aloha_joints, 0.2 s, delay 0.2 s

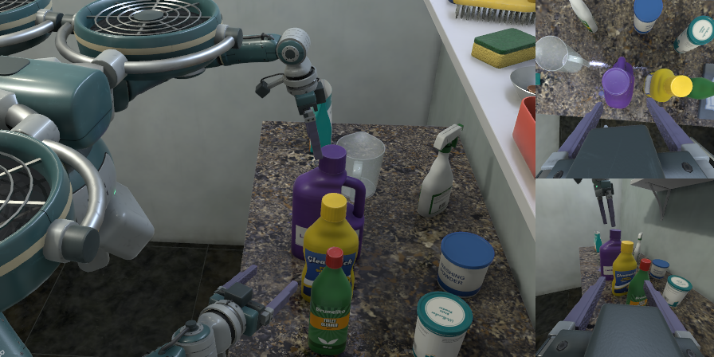R joints 49 29 -80 89 -54 13 105, 374 97 276, 27 93 -26, 96 -28 0, 70. L joints 84 72 -75 73 81 -86 19, 385 460 340, 21 7 -97, 32 -95 0, 80. Torso joints 880. Camera 538 -599 1007, -19 79 -58, 97 24 0
[1.467, 1.260, -1.305, 1.278, 1.417, -1.507, 0.336, 1.00, 0.852, 0.501, -1.396, 1.557, -0.949, 0.233, 1.839, 0.87, 0.880]

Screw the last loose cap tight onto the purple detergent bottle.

done
